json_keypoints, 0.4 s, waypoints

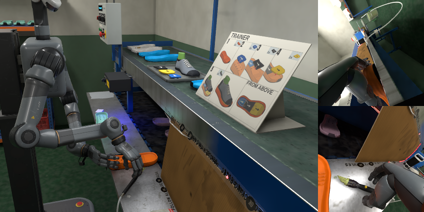R 379 -343 55, 1 4 -100, 60 -80 -2, 45, tips 17 16 124, 26 77 124, 6 77 125, -15 78 121. L 325 -197 32, 98 -9 -16, 8 99 -11, 96, tips 17 13 122, 29 -106 123, 6 -107 125, -18 -107 121. Base. Camera 121 -1433 751, 31 89 -33, 95 -32 2
{"right": {"points": [377.0, -347.5, 174.8, 359.3, -317.2, 55.6, 398.2, -369.1, 54.3], "thumb": [17.0, 15.9, 123.6], "index": [26.3, 77.3, 124.3], "middle": [5.6, 77.3, 124.6], "ring": [-15.4, 78.1, 121.2]}, "left": {"points": [207.4, -185.5, 52.0, 329.6, -139.2, 26.0, 320.9, -254.2, 38.6], "thumb": [16.9, 12.7, 122.0], "index": [29.1, -106.1, 123.4], "middle": [5.6, -106.9, 124.6], "ring": [-18.0, -107.0, 121.0]}, "base": [0.0, 0.0, 0.000]}

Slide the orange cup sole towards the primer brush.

{"right": {"points": [375.8, -369.2, 171.5, 349.9, -343.5, 52.6, 405.3, -377.2, 51.0], "thumb": [16.3, 16.4, 123.6], "index": [26.3, 77.2, 124.4], "middle": [5.6, 77.4, 124.7], "ring": [-15.8, 77.9, 121.2]}, "left": {"points": [207.6, -185.6, 52.0, 329.8, -139.2, 25.8, 321.1, -254.2, 38.4], "index": [29.1, -106.0, 123.5]}}
